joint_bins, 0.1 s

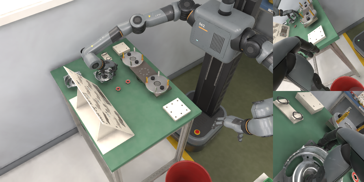R joints 72 47 -91 26 -79 112 -14, 561 -402 19, -3 0 -100, -100 -7 3, 64, tips 16 6 124, 27 87 124, 6 87 125, -13 40 67. L joints 7 78 7 106 117 -93 -67, 449 380 142, 0 0 -100, 0 100 0, 96, tips 17 13 122, 29 -106 123, 6 -107 125, -18 -107 121. Torso joints 640. Base. Camera 1109 502 1124, -41 -47 -78, -74 68 -3

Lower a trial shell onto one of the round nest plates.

128 128 128 128 128 128 128 152 128 132 128 127 123 128 128 124 128 128 128 128 128 128 128 128 128 128 128 255 128 128 128 128 128 128 128 128 128 128 128 128 128 128 128 128
